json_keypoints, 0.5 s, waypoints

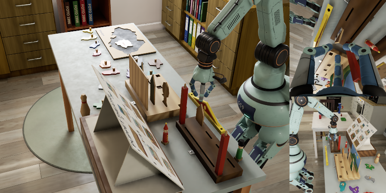R 392 92 1036, 0 -1 -100, 100 1 0, 31, tips 0 -24 146, 21 12 147, -20 12 147. Base. Camera 1044 1132 1878, -29 -76 -58, -94 35 1
{"arm": {"points": [391.7, 93.8, 1156.0, 365.8, 92.1, 1036.1, 417.2, 92.6, 1036.0], "thumb": [0.0, -23.8, 146.3], "index": [20.6, 11.9, 146.6], "middle": [-20.4, 11.8, 146.8]}, "base": [0.0, 0.0, 0.000]}

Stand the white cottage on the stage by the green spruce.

{"arm": {"points": [396.7, 102.6, 1152.6, 371.1, 101.8, 1032.6, 422.5, 102.3, 1032.7], "thumb": [0.0, -23.9, 146.2], "index": [20.7, 11.9, 146.6], "middle": [-20.6, 11.8, 146.8]}, "base": [-0.2, -0.1, 0.000]}
